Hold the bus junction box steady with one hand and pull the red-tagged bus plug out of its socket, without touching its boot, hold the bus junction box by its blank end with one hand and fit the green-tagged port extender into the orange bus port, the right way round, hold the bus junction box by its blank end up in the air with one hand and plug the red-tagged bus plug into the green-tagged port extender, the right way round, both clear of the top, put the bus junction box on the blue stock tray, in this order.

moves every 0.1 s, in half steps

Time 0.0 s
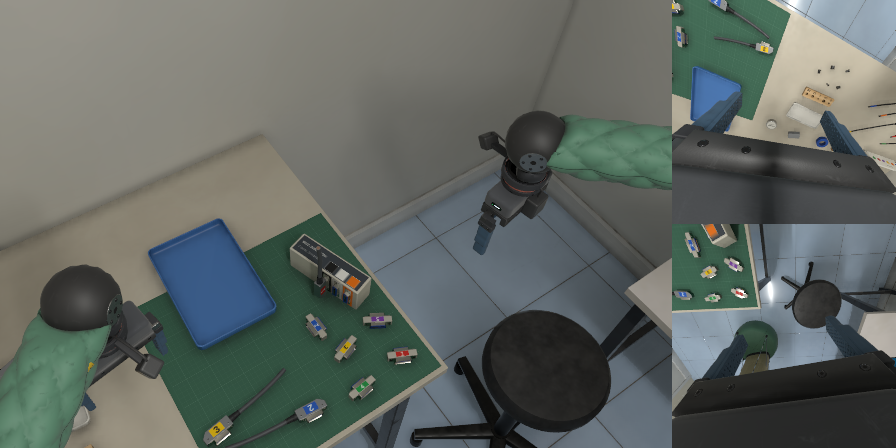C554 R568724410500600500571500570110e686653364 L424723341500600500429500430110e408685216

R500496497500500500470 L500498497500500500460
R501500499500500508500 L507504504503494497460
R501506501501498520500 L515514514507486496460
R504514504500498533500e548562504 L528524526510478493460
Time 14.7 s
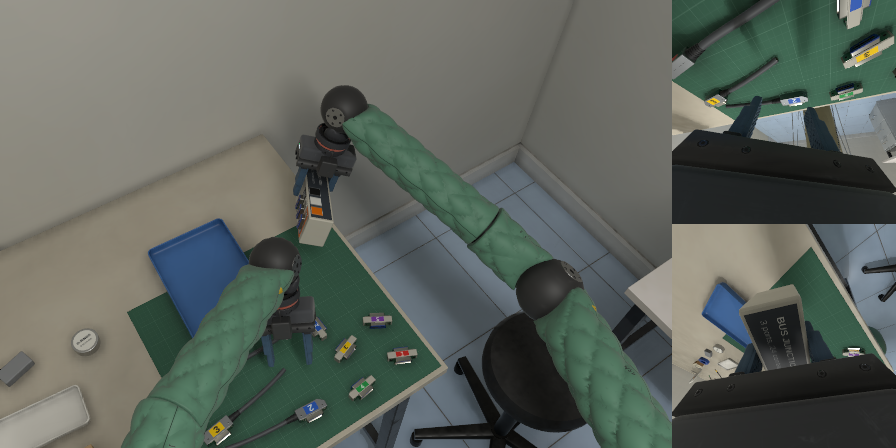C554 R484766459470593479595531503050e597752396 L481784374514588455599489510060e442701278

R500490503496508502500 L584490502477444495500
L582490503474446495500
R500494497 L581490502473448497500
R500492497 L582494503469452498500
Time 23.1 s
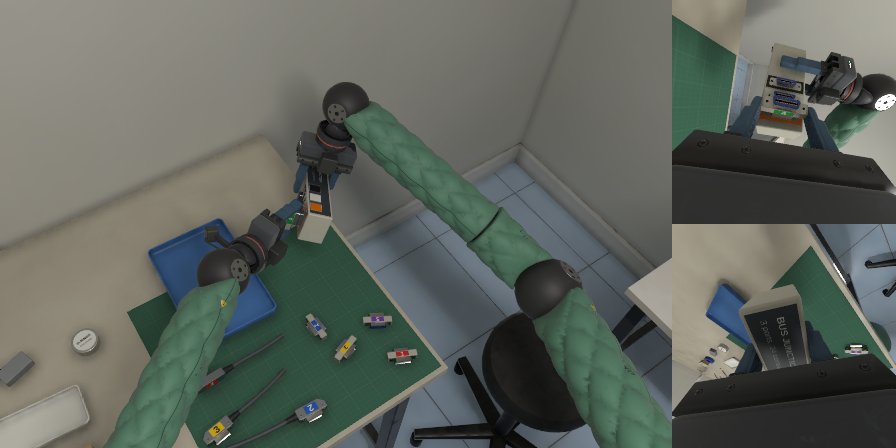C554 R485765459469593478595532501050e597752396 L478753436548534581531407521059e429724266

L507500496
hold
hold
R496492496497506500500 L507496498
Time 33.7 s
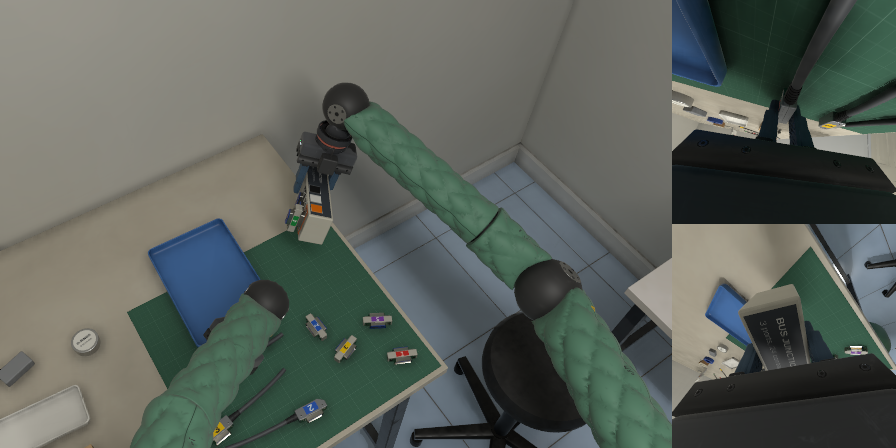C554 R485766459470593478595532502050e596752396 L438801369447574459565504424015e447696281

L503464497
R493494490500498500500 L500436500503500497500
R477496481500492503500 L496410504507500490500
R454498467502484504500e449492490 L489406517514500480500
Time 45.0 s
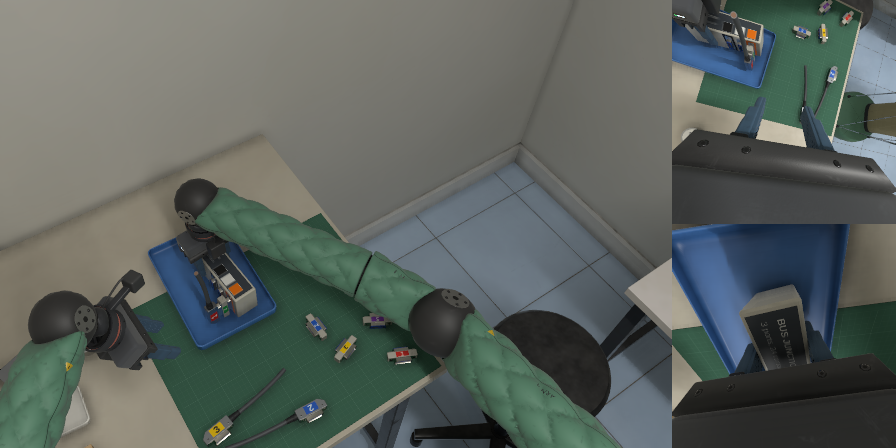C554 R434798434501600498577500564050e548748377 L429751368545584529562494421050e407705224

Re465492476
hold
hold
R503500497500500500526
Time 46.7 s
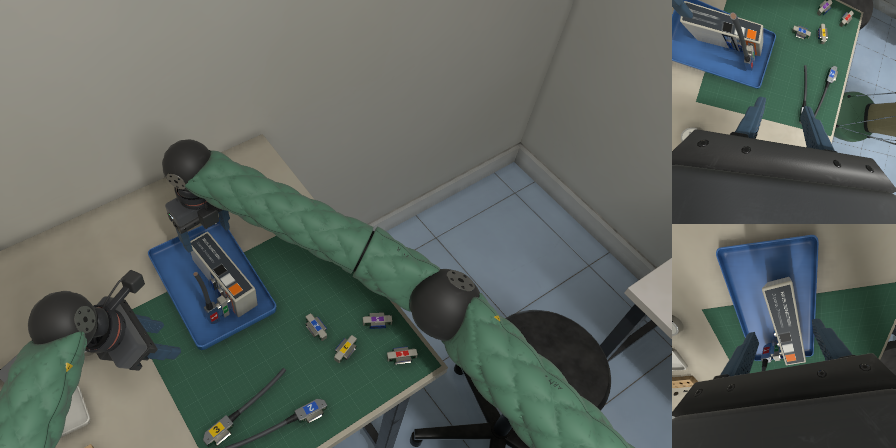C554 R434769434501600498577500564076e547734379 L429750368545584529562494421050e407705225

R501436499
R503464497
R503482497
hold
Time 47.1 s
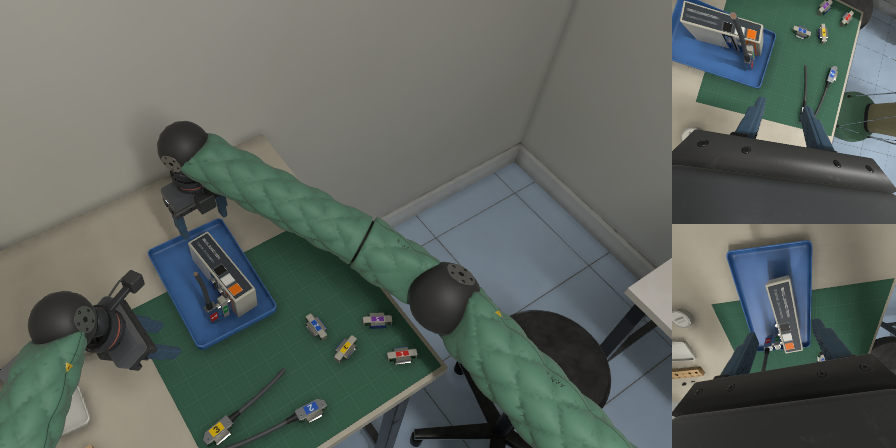C554 R434760434502600498577500564076e545729378 L429751368545584529562494421050e407705225

hold
hold
hold
hold
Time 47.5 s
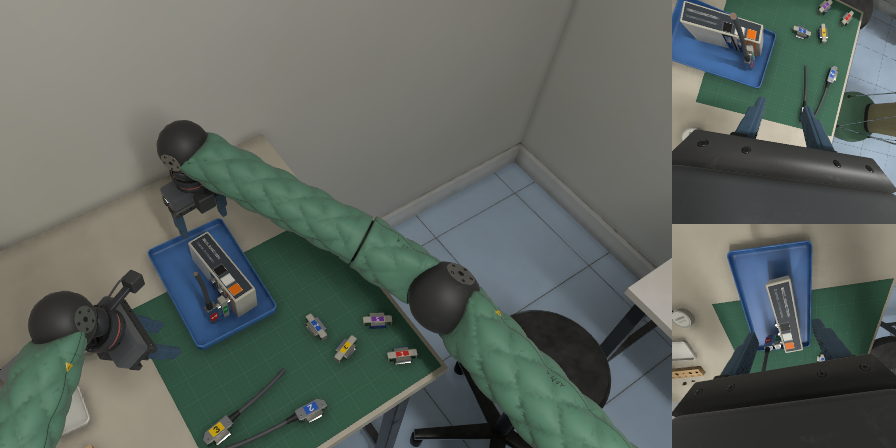C554 R434760434502600498577500564076e545729378 L429751368545584529562494421050e407705225

hold
hold
hold
hold
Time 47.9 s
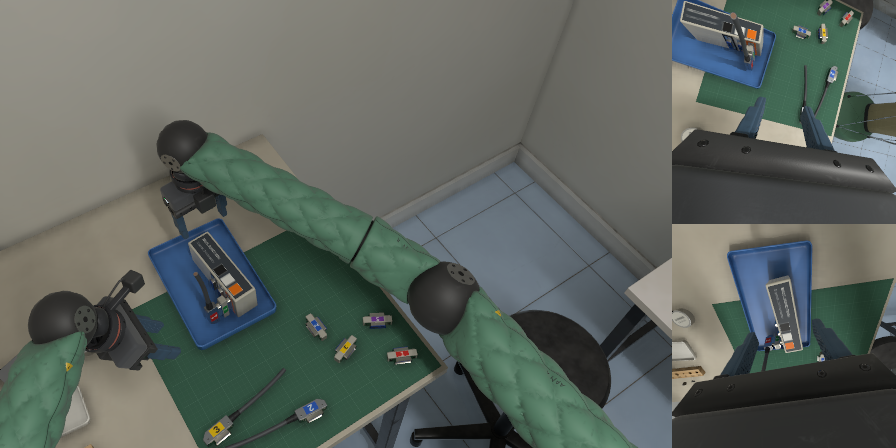C554 R434760434502600498577500564076e545729378 L429751368545584529562494421050e407705225

done
